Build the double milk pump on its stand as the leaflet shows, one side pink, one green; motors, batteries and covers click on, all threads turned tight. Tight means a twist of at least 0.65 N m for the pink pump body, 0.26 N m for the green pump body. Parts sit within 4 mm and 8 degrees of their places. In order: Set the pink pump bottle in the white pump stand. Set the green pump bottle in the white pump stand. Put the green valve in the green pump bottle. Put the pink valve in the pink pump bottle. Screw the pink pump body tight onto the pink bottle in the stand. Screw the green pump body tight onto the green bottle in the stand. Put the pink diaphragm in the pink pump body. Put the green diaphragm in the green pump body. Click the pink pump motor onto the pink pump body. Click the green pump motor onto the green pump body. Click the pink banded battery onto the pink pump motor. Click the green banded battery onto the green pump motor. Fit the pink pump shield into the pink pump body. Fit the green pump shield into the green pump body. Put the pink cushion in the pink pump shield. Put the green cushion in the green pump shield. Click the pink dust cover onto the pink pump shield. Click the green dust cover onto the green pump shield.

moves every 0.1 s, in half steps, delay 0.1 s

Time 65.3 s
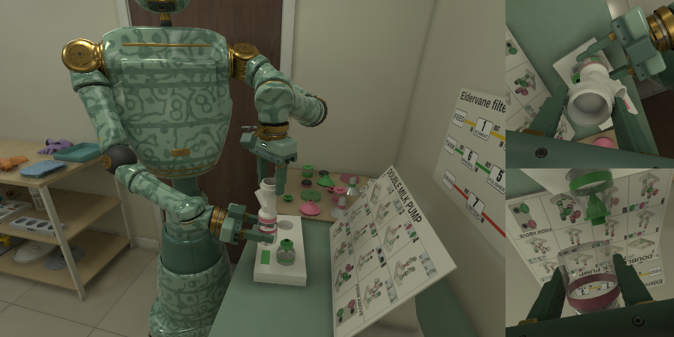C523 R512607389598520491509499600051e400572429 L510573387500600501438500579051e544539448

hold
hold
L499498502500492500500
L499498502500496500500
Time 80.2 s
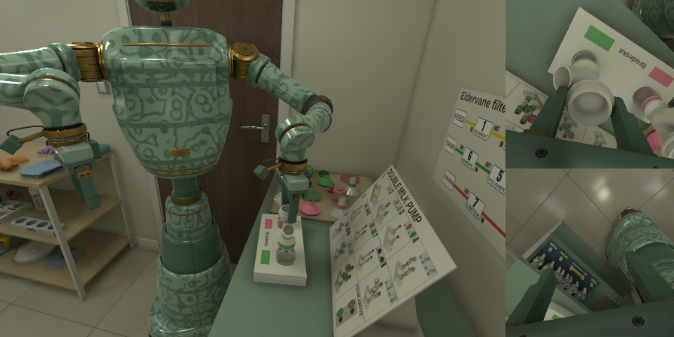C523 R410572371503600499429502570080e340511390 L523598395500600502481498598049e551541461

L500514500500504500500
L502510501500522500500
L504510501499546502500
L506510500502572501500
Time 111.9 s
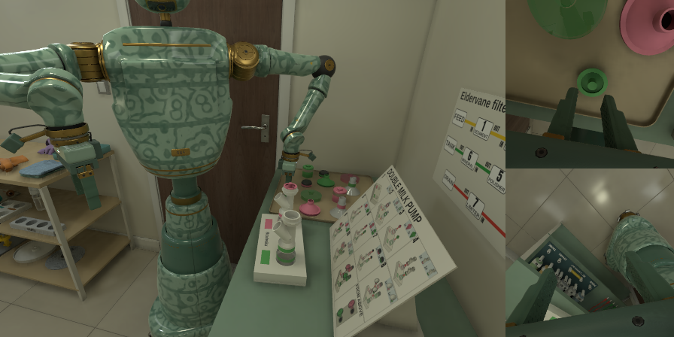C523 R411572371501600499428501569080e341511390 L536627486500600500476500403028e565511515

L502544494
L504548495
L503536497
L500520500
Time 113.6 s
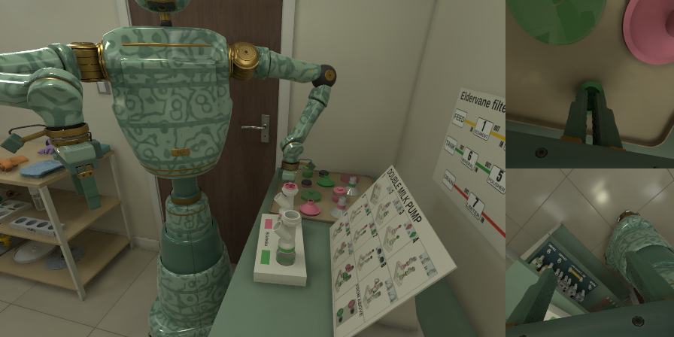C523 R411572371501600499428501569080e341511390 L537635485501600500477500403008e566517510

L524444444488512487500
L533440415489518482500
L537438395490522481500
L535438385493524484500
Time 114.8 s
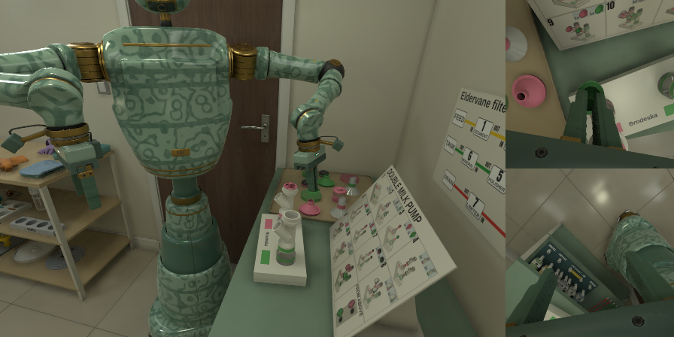C523 R411572371501600499428501569080e341511390 L545592424516599494431507428008e567516486

L431448402511516515500
L428476399507514516500
L434498399504510517500
L454512416501504511500
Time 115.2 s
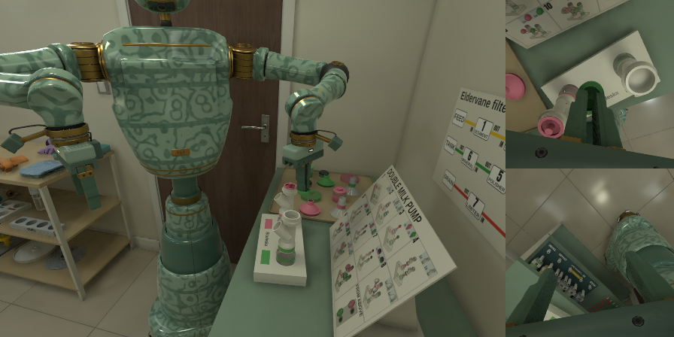C523 R410572371501600499428501569080e341511390 L531584402504600500422504438008e561518463

L474516441498498506500
L489512472
hold
L502502501
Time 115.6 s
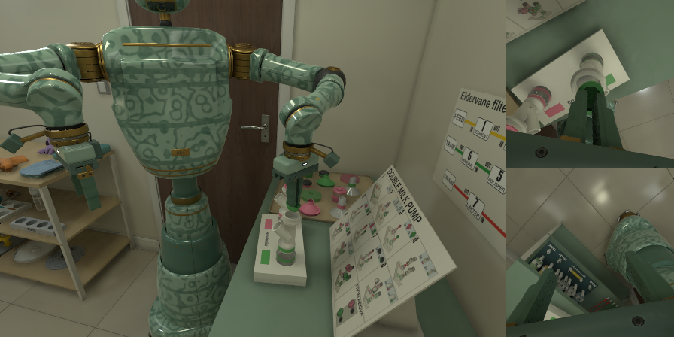C523 R411572371501600499428501569080e341511390 L525586392500600501422501438008e557520456

hold
L502502501
L500506506500500503500
L501510508500500506500
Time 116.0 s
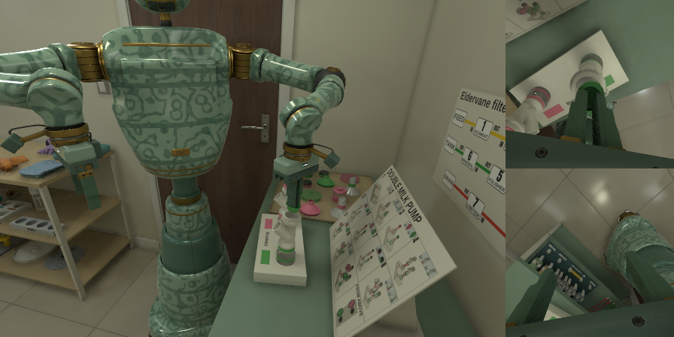C523 R410572371501600499428501569080e341511390 L525586392500600500422500438008e557520457

L499514507
L499518504500500503500
L500520503502500501500
L499520502
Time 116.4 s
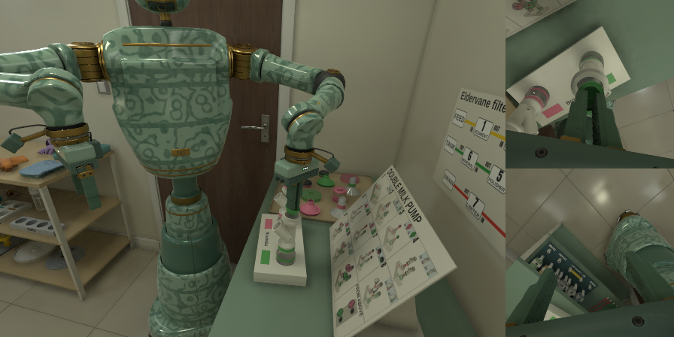C523 R411572371501600499428501569080e341511390 L525590393497600501422498438008e557522457

L500520500
L500520500
hold
L499502502
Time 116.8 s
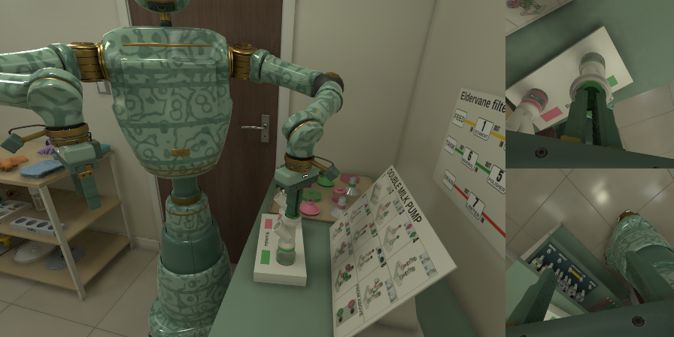C523 R411572371501600499428501569080e341511390 L526594393497600501422498438008e556524457

hold
hold
L499502502500500500540
L499502502500500500540
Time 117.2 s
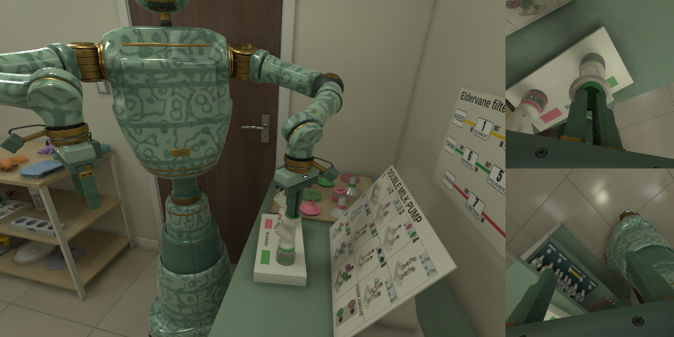C523 R411572371501600499428501569080e341511390 L525594393497600501422498438025e557524457

L499502502500500500540
L500500500502500501526
hold
L500498500
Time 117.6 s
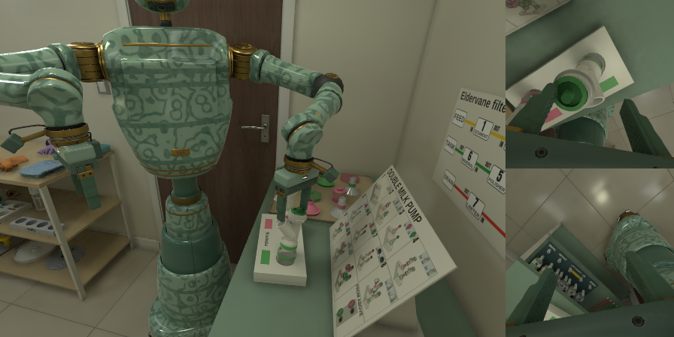C523 R411572371501600499428501569080e341511390 L525594393497600501422499438074e556524457

hold
L500488503
L502474504500498500500
L513464516500490503500
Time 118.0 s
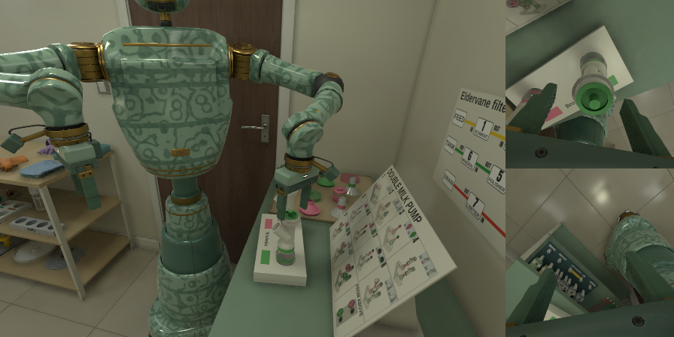C523 R411572371501600499428501569080e341511390 L526592393497600501422498437074e557523457

L527464533500480506500
L547482561502472507500
L564504586505468510500
L572522598506464508500
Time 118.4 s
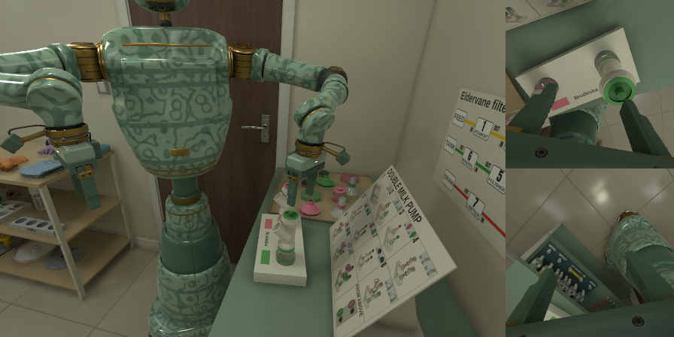C523 R410572371501600499428501569080e341511390 L535588405492600502436496424074e564519472

L571532602506462508500
L569536601508462506500
L571538602508462506500
L569540601509462505500
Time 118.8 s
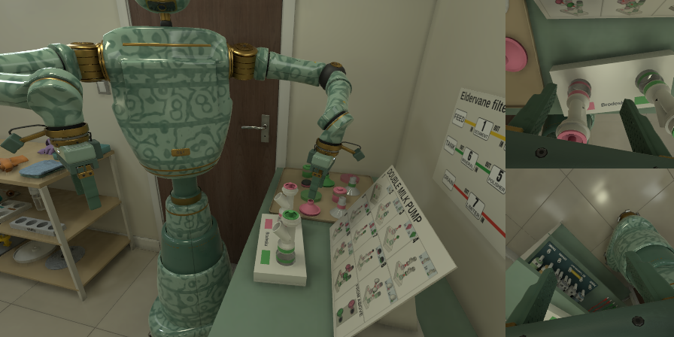C523 R410572371501600499428501569080e341511390 L550596427485599503460497408074e567516493

L568540602509462502500
L568540602508462499500
L568542602507460498500
L569542604508458497500
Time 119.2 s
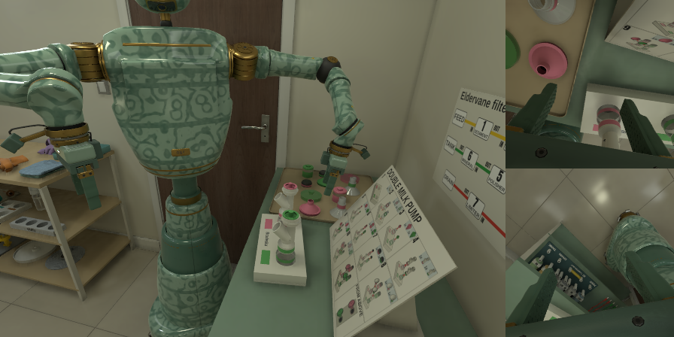C523 R411572371501600499428501569080e341511390 L565605449483599504489502401074e567511507

L569540604507456495500
L568542602505454491500
L566542604505454488500
L563542601503452484500
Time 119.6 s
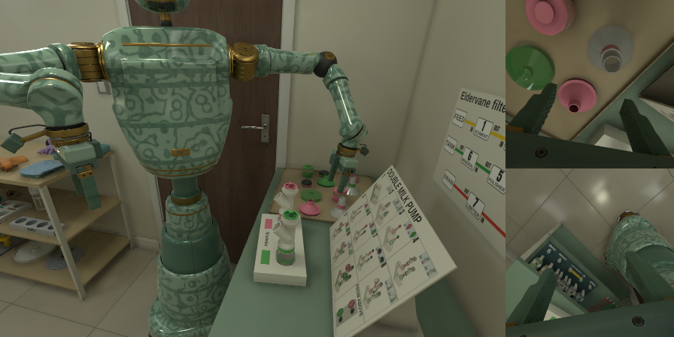C523 R411572371501600499428501569080e341511390 L580615471487599503523506403074e565507515

L560538596500450482500
L546530573499460483500
L528520547499472486500
L513510522499486492500
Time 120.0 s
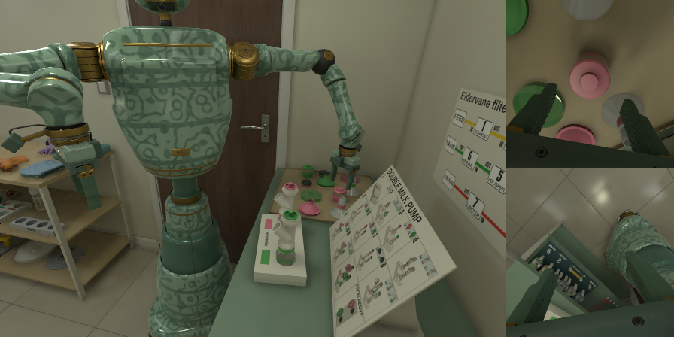C523 R411572371501600499428501569080e341511390 L590622487498600500551501414074e565506517

hold
L500500500
hold
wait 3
L498500499
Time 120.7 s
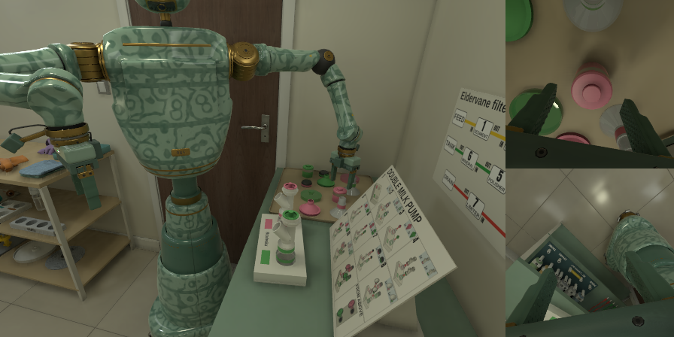C523 R411572371501600499428501569080e341511390 L590622488499600500552500415074e565506517

hold
hold
hold
L500520500
L500540497500500497500
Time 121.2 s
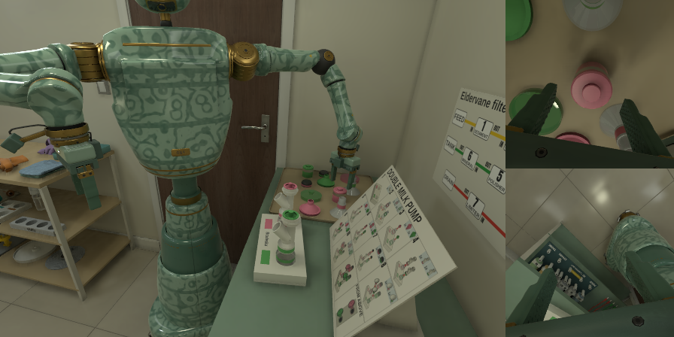C523 R410572371501600499428501569080e341511390 L590624487499600500552500415074e565507516

L500546497
L501540498
L500534500
L500528500
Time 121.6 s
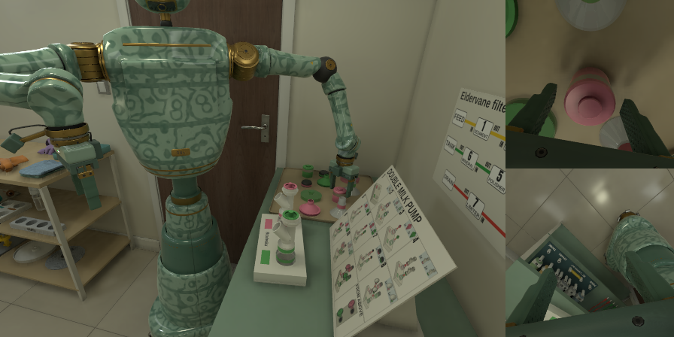C523 R411572371501600499428501569080e341511390 L590633487500600500552500415074e566514511

L500516500
hold
hold
hold
L500500500500500500460
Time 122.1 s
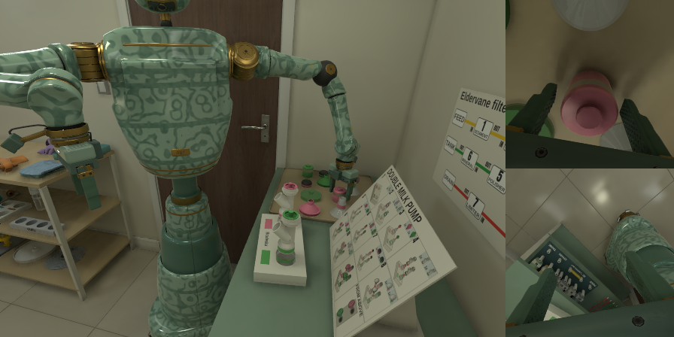C523 R411572371501600499428501569080e341511390 L590635487501600500552500415074e566516510

L500500500500500500460
L500498500500500500460
L500498500500500500490
L500498500500500500490
L499500502500500500490
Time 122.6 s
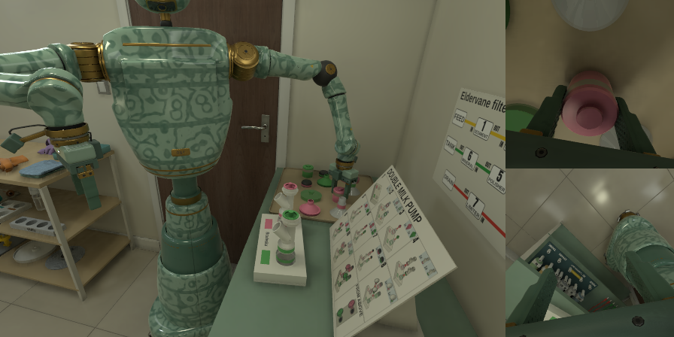C523 R411572371501600499428501569080e341511390 L590635487501600500552500415053e566516510

L499492502
L500476500
L491452492500490506500
L474428481500476518500
L453414463504466527500
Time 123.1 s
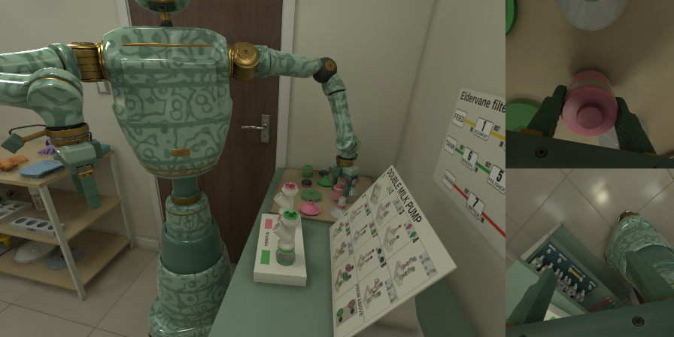C523 R411572371501600499428501569080e341511390 L589628486498600500557501418053e565509514

L433408443507460529500
L421410430511460528500
L416416423515464523500
L413422420518468516500
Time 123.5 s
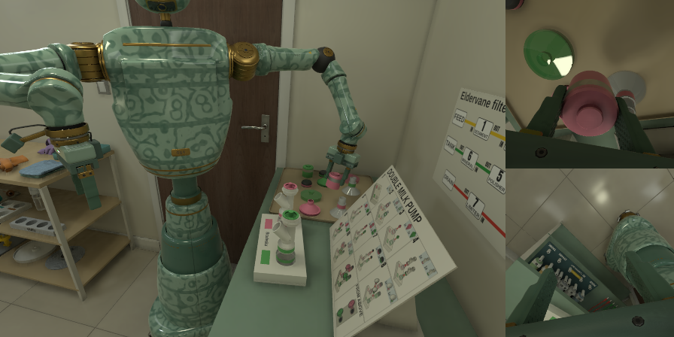C523 R411572371501600499428501569080e341511390 L575609473478598502576518437053e565503518

L413426418518470507500
L411432416517470499500
L412436415513472490500
L414438413509472484500
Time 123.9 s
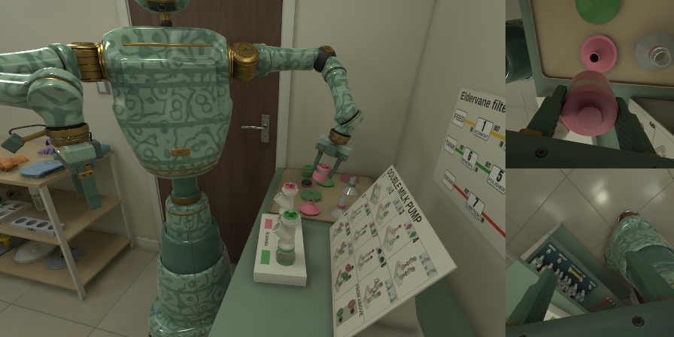C523 R411572371501600499428501569080e341511390 L557594456475596509587526458053e566505513

L415444412504470477500
L419454413498468475500
L425466418492470472500e505542420
L442484435491474477500e501532428
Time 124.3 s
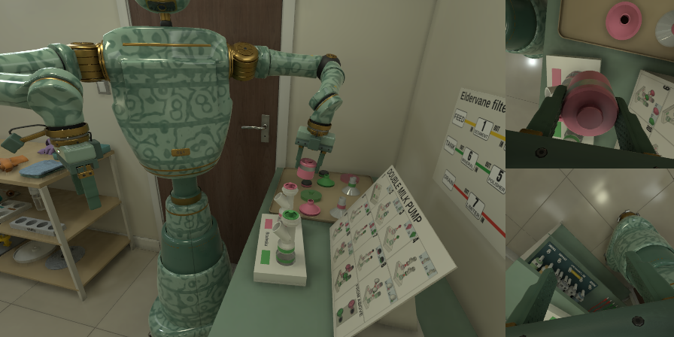C523 R411572371501600499428501569080e341511390 L539583437490599506597511479053e568514499

L467504461492482485500
L485512484495490493500
L494508498497496497500
hold
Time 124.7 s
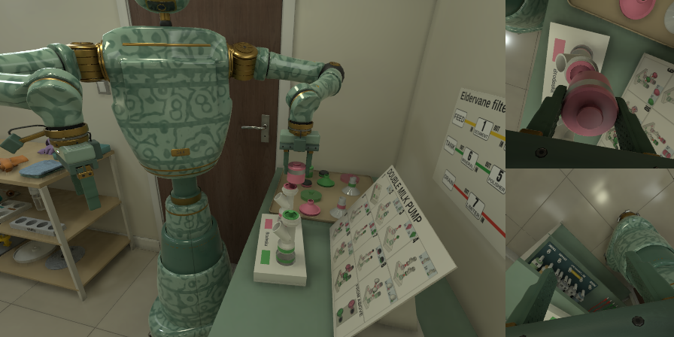C523 R411572371501600499428501569080e341511390 L533583430500600501599500489053e567518492

hold
hold
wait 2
L500498503
hold
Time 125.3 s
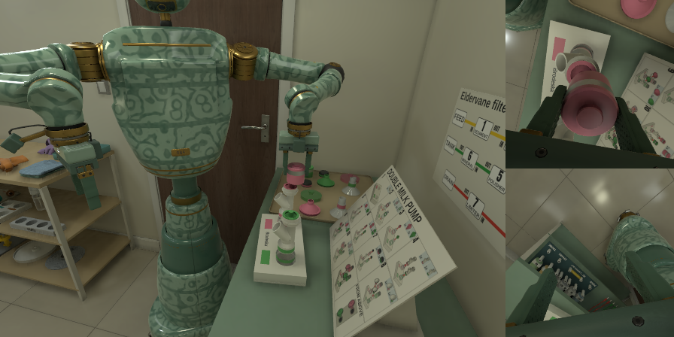C523 R411572371501600499428501569080e341511390 L532583430500600500599500490053e567517493

hold
hold
L495504506
L488510511499500502500
L485514511
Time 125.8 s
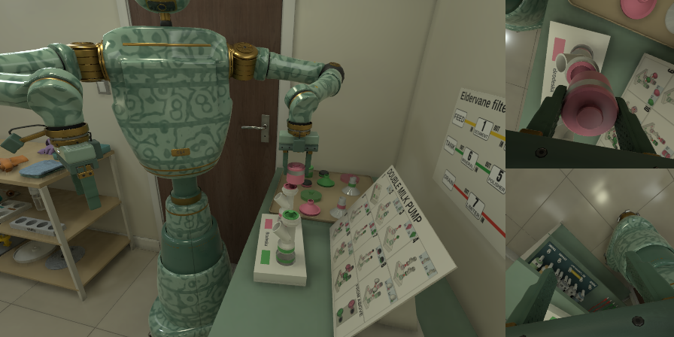C523 R411572371501600499428501569080e341511390 L532584431500600500599500489053e567518493

L488516508
L492518506
L495518503
L497518503
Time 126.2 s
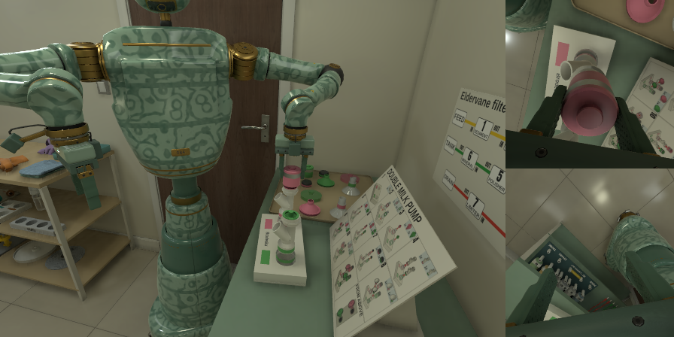C523 R411572371501600499428501569080e341511390 L530588432500600500599500490053e567519493

L499516502
L499514502
L500514500
L500514503
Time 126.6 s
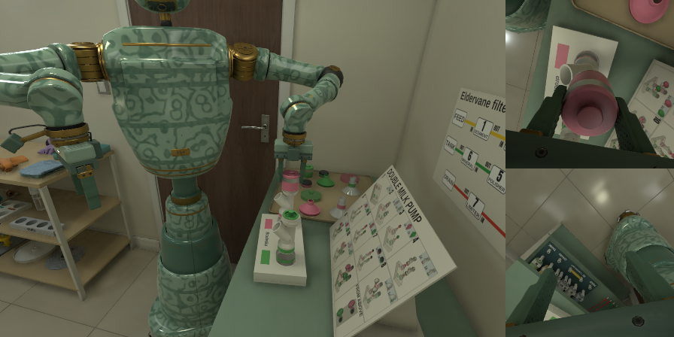C523 R411572371501600499428501569080e341511390 L529592432500600500599500490053e567520493

L499518504
L499524504502500501500
L500528506
L499528507
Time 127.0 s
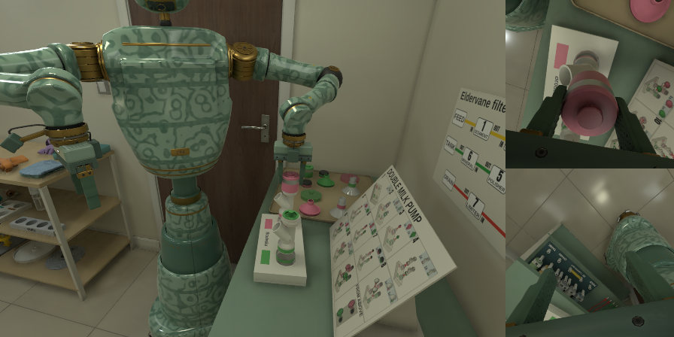C523 R410572371501600499428501569080e341511390 L529592432500600499599500489053e567521493

L500524506
L500512503
L502502501502500501500
L500498500
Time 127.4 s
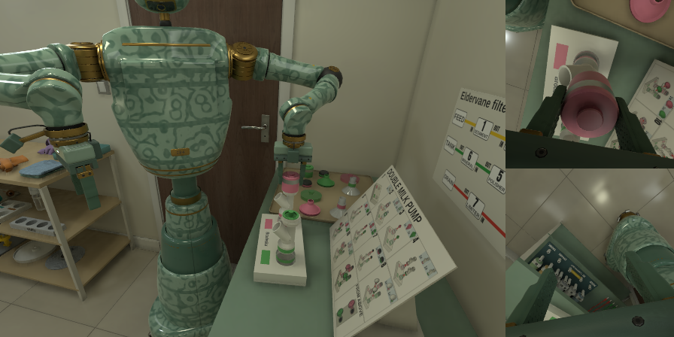C523 R410572371501600499428501569080e341511390 L529593432500600499599500489053e567521493

hold
hold
hold
L499500502500500500521
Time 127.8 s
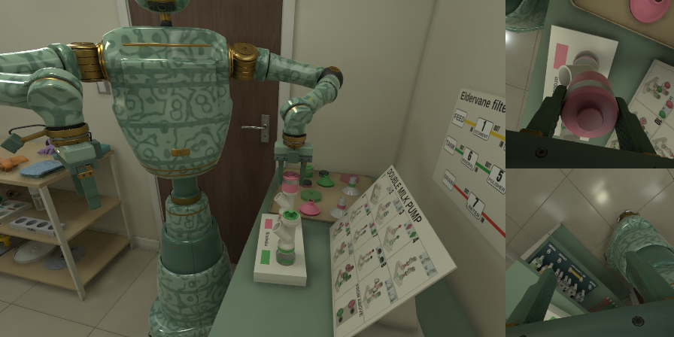C523 R410572371501600499428501569080e341511390 L529593432500600500599500489053e567521493

hold
hold
hold
L500496500
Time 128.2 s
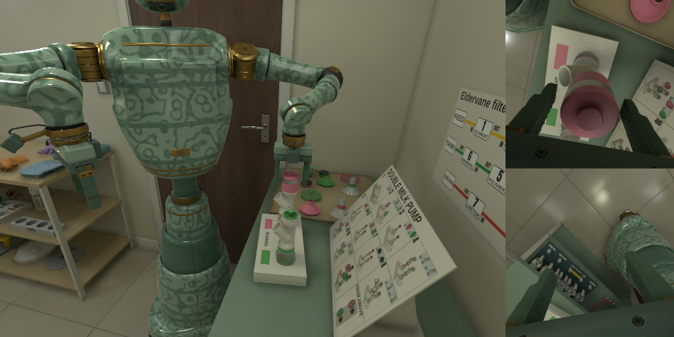C523 R410572371501600499428501569080e341511390 L529593432500600500599500489074e567521493

L502488501
L502476501
L499458502
L502444504502500501500
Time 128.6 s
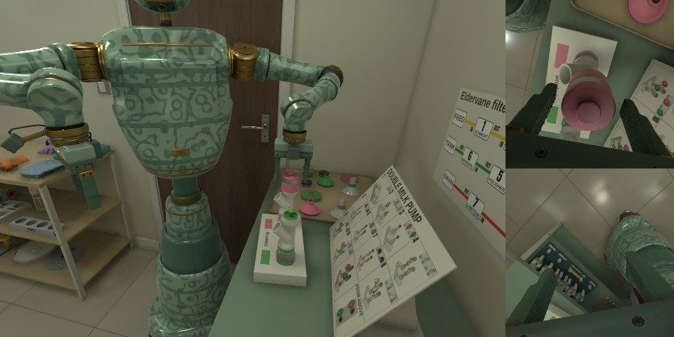C523 R411572371501600499428501569080e341511390 L529588433500600500599500489074e567519494

L515446526507500511500
L528462553511498518500
L539492583514496517500
L544522606518494513500
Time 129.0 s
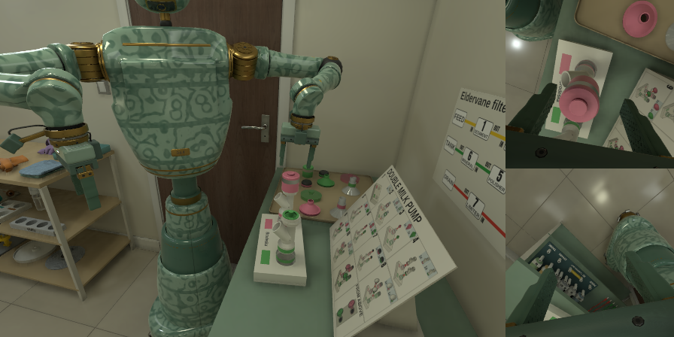C523 R411572371501600499428501569080e341511390 L535580443490599506599511491074e567510505

L543540616520492504500
L541546619524492497500
L538548619524492494500
L538548619522492493500
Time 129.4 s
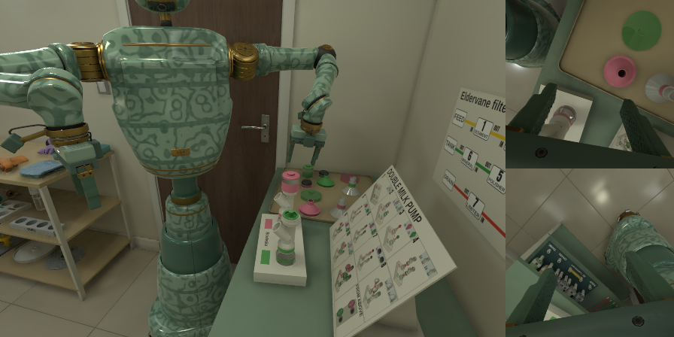C523 R410572371501600499428501569080e341511390 L544590468489597521599512499074e564501518

L539548620519494490500e486474532
L539548620516494490500e485480530
L536548618513494490500e488480524
L536546618512496492500e489486519
